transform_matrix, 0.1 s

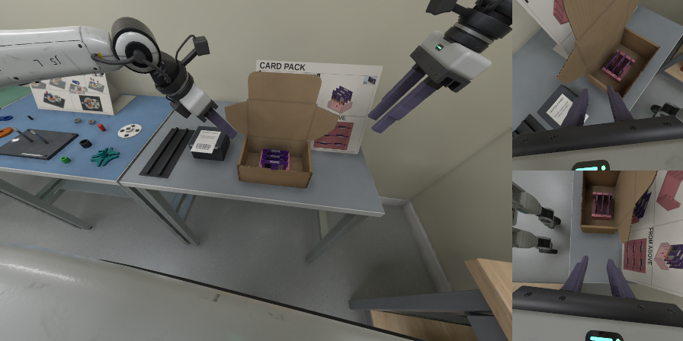R 556 -203 237, 1 30 -95, 100 -3 0, 43. L 524 181 175, 38 -35 -86, -65 -76 2, 42. Base. Camera 144 16 485, 62 13 -78, 20 -98 0
right matrix: 0.027 1.000 0.008 0.556 0.954 -0.028 0.297 -0.203 0.297 0.000 -0.955 0.237; gripper: 0.043
left matrix: 0.657 -0.652 0.379 0.524 -0.553 -0.758 -0.345 0.181 0.512 0.017 -0.859 0.175; gripper: 0.042
base: 0.000 0.000 0.000

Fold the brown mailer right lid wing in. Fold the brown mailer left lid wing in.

right matrix: 0.002 1.000 0.003 0.580 0.969 -0.003 0.246 -0.189 0.246 0.002 -0.969 0.234; gripper: 0.040
left matrix: 0.494 -0.821 0.288 0.550 -0.699 -0.571 -0.429 0.208 0.517 0.011 -0.856 0.178
